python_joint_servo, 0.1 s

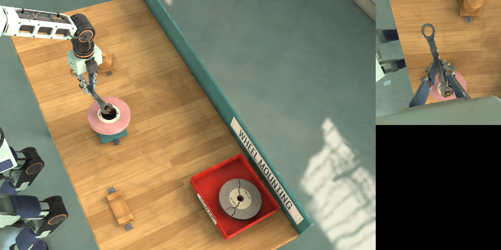R joints 23 6 22 114 -2 61 -98, 419 -14 142, 0 0 -100, 99 14 0, 18. Torso joints 283. Camera 108 -882 1324, 38 40 -83, 84 -53 13
arm.servo_j([0.401, 0.096, 0.385, 1.992, -0.040, 1.057, -1.709])
arm.gripper.move(0.018)
torso.move(0.283)

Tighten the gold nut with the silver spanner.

arm.servo_j([0.404, 0.100, 0.382, 1.986, -0.045, 1.055, -1.708])
arm.gripper.move(0.000)
